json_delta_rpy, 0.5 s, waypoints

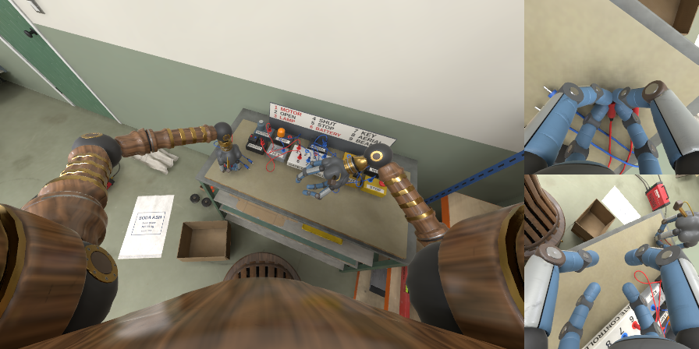R 463 -182 217, 0 71 -71, 100 0 0, 58, tips 0 -39 179, 39 0 179, 0 38 179, -39 0 179. L 656 167 37, 0 0 -100, -79 62 0, 10, tips 0 14 175, 11 0 173, 3 -16 176, -16 4 176. Base. Head 0 60. Camera 104 -1 919, 50 0 -87, 0 -100 0

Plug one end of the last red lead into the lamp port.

{"right": {"position": {"x": -0.2, "y": -0.2, "z": 0.0}, "grip": 0.30, "thumb": {"thumb_x": 0.0, "thumb_y": 0.6, "thumb_z": 0.3}, "index": {"index_x": 0.1, "index_y": 0.0, "index_z": 0.0}, "middle": {"middle_x": 0.0, "middle_y": 0.1, "middle_z": 0.3}, "ring": {"ring_x": -0.2, "ring_y": 0.0, "ring_z": 0.0}}, "left": {"position": {"x": 0.1, "y": 0.2, "z": 3.8}, "grip": 0.00, "thumb": {"thumb_x": 0.0, "thumb_y": -1.5, "thumb_z": -0.9}, "index": {"index_x": -3.0, "index_y": 0.0, "index_z": -1.0}, "middle": {"middle_x": -3.2, "middle_y": 8.3, "middle_z": -4.5}, "ring": {"ring_x": 8.5, "ring_y": -3.4, "ring_z": -4.6}}, "head": {"pan": 0.1, "tilt": 0.0}}
